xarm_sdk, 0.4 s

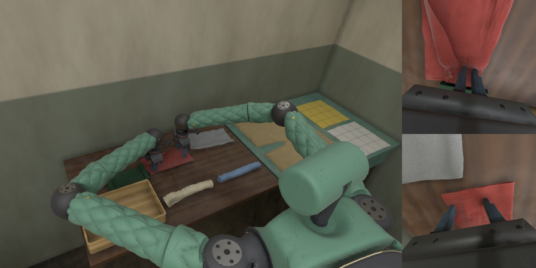R 895 104 15, 3 0 -100, -99 -15 -3, 63. L 812 277 14, 2 1 -100, -99 -14 -2, 12. Camera -224 486 1073, 72 -32 -62, -35 -93 7
right.set_servo_cartesian([895.5, 104.3, 15.0, -178.4, 0.0, -81.6])
right.set_gripper_position(489)
left.set_servo_cartesian([812.4, 276.5, 14.4, -178.6, 0.4, -81.7])
left.set_gripper_position(94)

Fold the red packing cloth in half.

right.set_servo_cartesian([898.8, 105.0, 14.5, -178.6, 0.0, -81.6])
right.set_gripper_position(512)
left.set_servo_cartesian([816.5, 277.4, 12.6, -179.6, 0.1, -81.7])
left.set_gripper_position(205)
